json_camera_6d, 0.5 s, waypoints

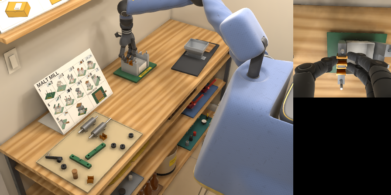R -118 -245 2185, -1 77 64, 58 -52 63, 20, tips 0 -22 176, 15 20 178, -15 21 178. Base. Camera 1297, 1 -78 -63
{"arm": {"position": [-0.118, -0.245, 2.185], "rotation": [-0.815, -0.374, 0.442, 0.579, -0.518, 0.629], "gripper": 0.020, "thumb": [0.000, -0.022, 0.176], "index": [0.015, 0.020, 0.178], "middle": [-0.015, 0.021, 0.178]}, "base": [0.000, 0.000, 0.000]}

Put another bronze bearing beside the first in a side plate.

{"arm": {"position": [-0.118, -0.239, 2.189], "rotation": [-0.816, -0.373, 0.442, 0.578, -0.522, 0.627], "gripper": 0.005, "thumb": [0.000, -0.005, 0.170], "index": [0.015, 0.008, 0.174], "middle": [-0.015, 0.007, 0.173]}, "base": [0.000, 0.001, 0.001]}
